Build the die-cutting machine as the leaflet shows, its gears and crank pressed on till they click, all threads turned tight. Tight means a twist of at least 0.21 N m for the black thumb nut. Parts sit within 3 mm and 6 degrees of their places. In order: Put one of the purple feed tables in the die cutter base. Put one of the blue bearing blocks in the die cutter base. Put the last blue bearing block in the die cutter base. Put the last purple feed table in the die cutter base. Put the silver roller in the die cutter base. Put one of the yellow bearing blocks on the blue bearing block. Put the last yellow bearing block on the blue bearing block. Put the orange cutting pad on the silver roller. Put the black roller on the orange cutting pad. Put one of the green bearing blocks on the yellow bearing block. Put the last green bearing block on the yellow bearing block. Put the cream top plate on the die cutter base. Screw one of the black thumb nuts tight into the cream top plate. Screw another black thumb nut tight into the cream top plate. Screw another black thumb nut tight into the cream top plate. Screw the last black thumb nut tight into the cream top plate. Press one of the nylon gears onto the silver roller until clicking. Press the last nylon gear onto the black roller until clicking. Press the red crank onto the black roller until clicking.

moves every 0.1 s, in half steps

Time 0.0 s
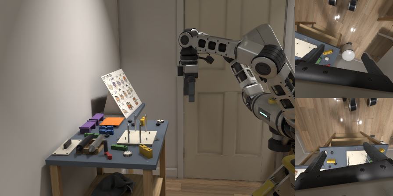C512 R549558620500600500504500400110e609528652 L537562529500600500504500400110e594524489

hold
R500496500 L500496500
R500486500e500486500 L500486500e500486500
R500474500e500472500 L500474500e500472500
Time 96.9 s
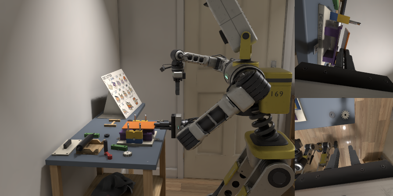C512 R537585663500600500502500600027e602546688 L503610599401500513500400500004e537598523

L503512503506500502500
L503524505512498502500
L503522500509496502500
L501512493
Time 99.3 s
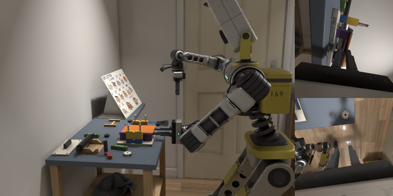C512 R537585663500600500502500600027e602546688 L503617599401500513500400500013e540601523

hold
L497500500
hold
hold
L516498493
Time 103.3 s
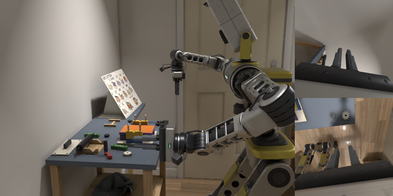C512 R535585663500600500501500600027e601546688 L487586480401500512500400500013e581545430

B520501533
R496500499 L497502497 B529501549
R495500496 L498502496 B535502560
B538502566
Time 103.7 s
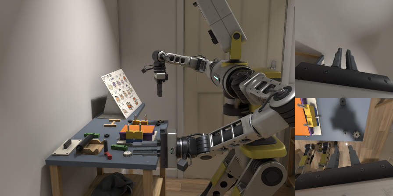C512 R507585651500600500486500599027e573546687 L487586463400500497500400500013e587545428

B539502566
B536502561
B530502551
R502500501 B521501537
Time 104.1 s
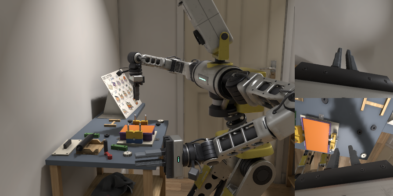C512 R478585633500600500469500595027e534546679 L490586444402500480500400500013e595545427

L502500501 B511500519
L500498503
R503500503 L500498503
hold
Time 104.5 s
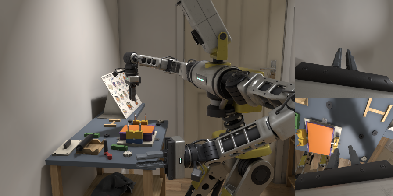C512 R475585631500600500467500594027e528546677 L491586443402500478500400500013e597545427

hold
R500500500
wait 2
R497502497500498500524
R484508482500490500500
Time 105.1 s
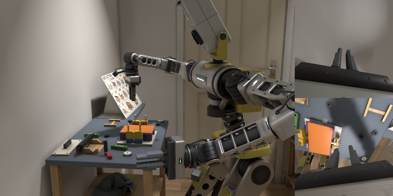C512 R475585631500600500467500594042e528546677 L491586443402500478500400500013e597545427

R468516463500480500500
R450524444500470500500
R439530429500462500500
R434532423500458500500
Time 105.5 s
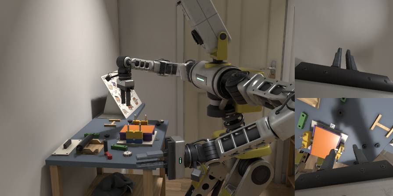C512 R465590620500600500448500585051e514549671 L491586443402500478500400500013e597545427

R433534421500458500500
R431534423499460502500
R431534423499458502500
R431532423500458503500
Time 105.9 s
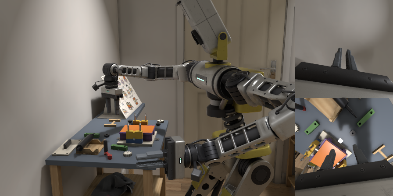C512 R451597604501600500424501566051e498554656 L490586443402500478500400500013e597545427

R433532421500458503500
R431532423499458502500
R431532423500458500500
R431532423500458503500
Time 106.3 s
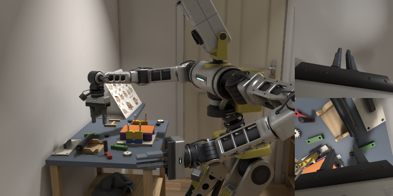C512 R436604587501600500408501539051e487556637 L490586443402500478500400500013e597545427

R434530425500460503500
R446524440499468502500
R462516458499478502500
R480508481500488503500
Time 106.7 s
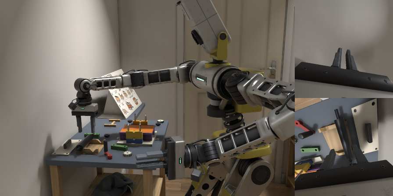C512 R425610574501600500401501516051e481557618 L490586442402500478500400500013e597545427

R491502495
R497500500499500502500
hold
R500502500
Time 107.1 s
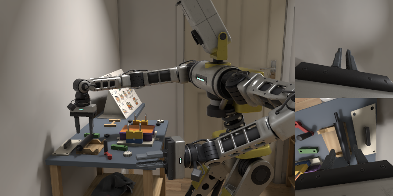C512 R424610574500600500401500514051e481557617 L490586443402500478500400500013e597545427

R500518500500498500500
R497534500
R497544500
R500542500
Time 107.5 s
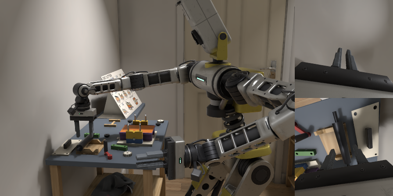C512 R423616573500600500401500513051e481559616 L490586443402500478500400500013e597545427

R502534501
R500524500
R500514500
hold
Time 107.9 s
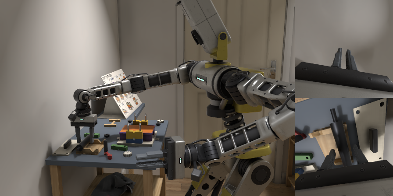C512 R424622574500600500401500514051e482562616 L490586443402500478500400500013e597545427

hold
R500498500500498500460
R500498500500498500460
R500500500500500500460
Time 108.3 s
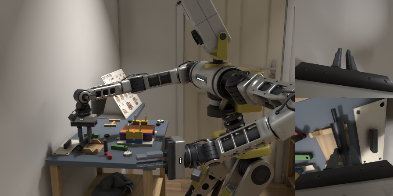C512 R424622574500600500401500513029e482562616 L490586443402500478500400500013e597545427

R498500499500500500490
R498496499500500500490
R500478500500500500490
R502452501
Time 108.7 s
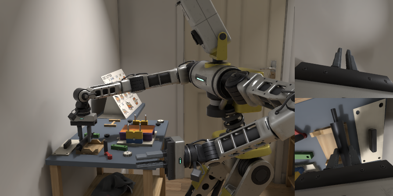C512 R423619574500600500401500513029e482561616 L490586443402500478500400500013e597545427

R507422504
R516402508
R534400518
R555410527
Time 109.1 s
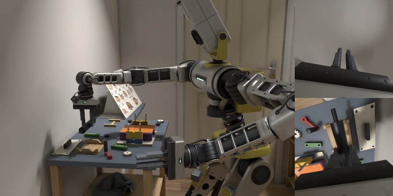C512 R429600576500600500401500513029e482554623 L490586442402500478500400500013e597545427

R578432538
R590452545
R597474551
R602486552
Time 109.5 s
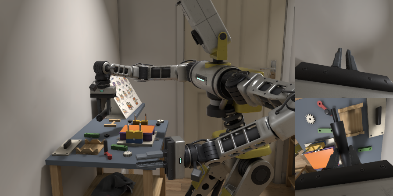C512 R448591586499600500401499513029e488552641 L490586443402500478500400500013e597545427

R603492551
R603494551e552496576
R603496551e559490577
R602502550
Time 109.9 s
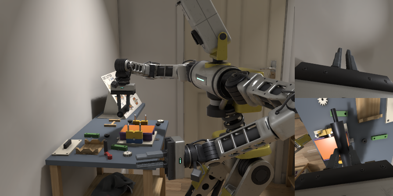C512 R470590596499600500401499513029e499551658 L490586443402500478500400500013e597545427

R588530544
R570556534
R542564521
R516554508
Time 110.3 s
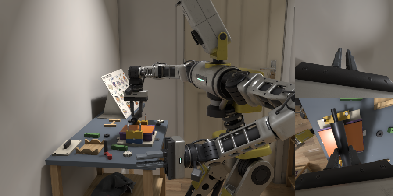C512 R482602602500600500401500513029e511553668 L490586443402500478500400500013e597545427

R504532501
hold
hold
hold
R500510500
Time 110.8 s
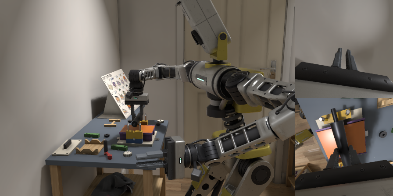C512 R483604602500600500401500513029e511554668 L490586443402500478500400500013e597545427

R500524500
R500528500
R501522498
R501518498
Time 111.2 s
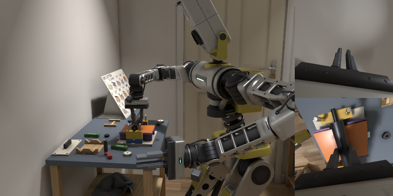C512 R483610602500600500401500513029e512556668 L490586443402500478500400500013e597545427

R500512500
R500506500
hold
hold
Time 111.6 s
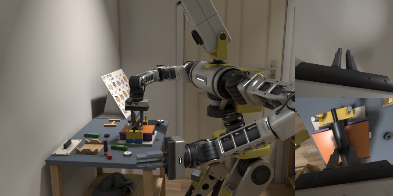C512 R483612602500600500401500513029e512556668 L490586443402500478500400500013e597545427

R500502500500500500540
R500502500500500500540
R500502500500500500540
R500500500500500500535
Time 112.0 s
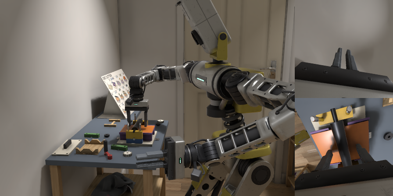C512 R483612602500600500401500513086e512556668 L490586443402500478500400500013e597545427

hold
hold
R500490500
R500468497
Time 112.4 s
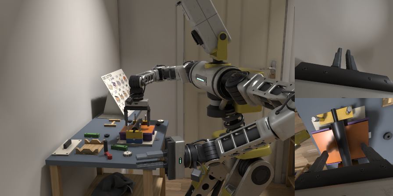C512 R483610602500600500401500513097e512556668 L490586443402500478500400500013e597545427

R491448485500504500500
R481434466500506500500
R469442446500510500500
R457464429500514500500
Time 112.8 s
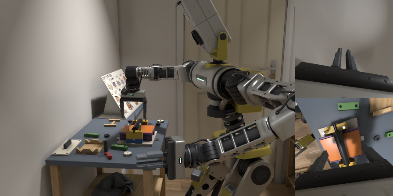C512 R478598594500600500402500518097e504554662 L491586443402500478500400500013e597545427

R454486418500516500500e431498423
R452498414500516500500
R454512418500516500500
R456532425500516500500
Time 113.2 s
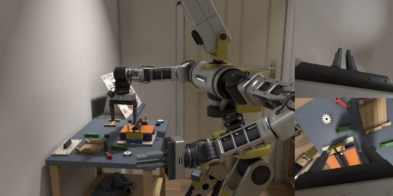C512 R467599576501600500405500530097e491555646 L491586442402500478500400500013e597545427

R464556440499512502500
R476578463499508502500
R488580483
R497564495
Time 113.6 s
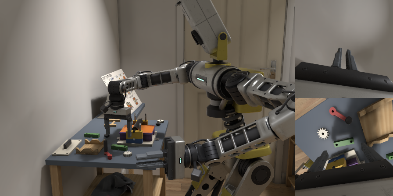C512 R463614569501600500406500535097e487561637 L490586443402500478500400500013e597545427

R500538500
R502516501
hold
R500500500
hold
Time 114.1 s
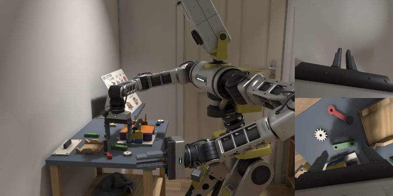C512 R463617569500600500406500535097e488563637 L490586443402500478500400500013e597545427

R500510500
R500524500
R500536500
R500538500
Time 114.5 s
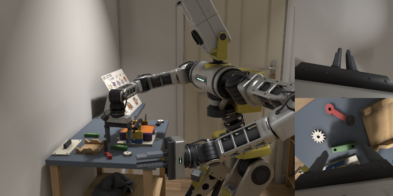C512 R463623569500600500406500535097e488565636 L490586443402500478500400500013e597545427

R500534500
R500526500
R500518500
hold
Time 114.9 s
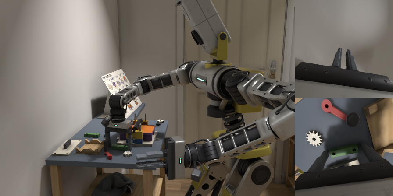C512 R463628569500600500406500535097e489568636 L490586443402500478500400500013e597545427

hold
hold
R500498500500500500460
R500498500500500500460
R500500500500500500460
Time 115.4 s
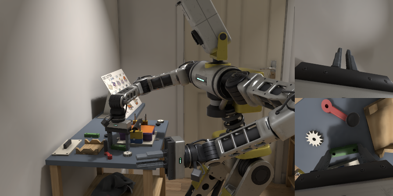C512 R463627569500600500406500535075e489568636 L490586443402500478500400500013e597545427

R500500500500500500490
R500488500500500500490
R500466500500500500490
R500438500
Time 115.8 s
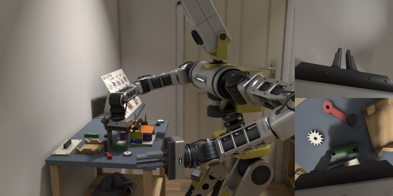C512 R463624569500600500406500535075e488567636 L490586443402500478500400500013e597545427

R502412501
R508398506500498500500
R523398516500492500500
R541414531501484498500
